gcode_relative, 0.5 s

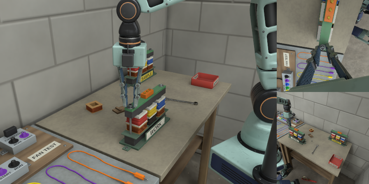R 308 326 175, 1 0 -100, -65 -76 0, 20. Base. Camera -319 717 530, 76 -51 -40, -56 -83 0

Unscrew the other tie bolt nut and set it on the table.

G91 G1 X0.3 Y-0.1 Z-0.2 A0.0 B0.0 C1.0 S0.0
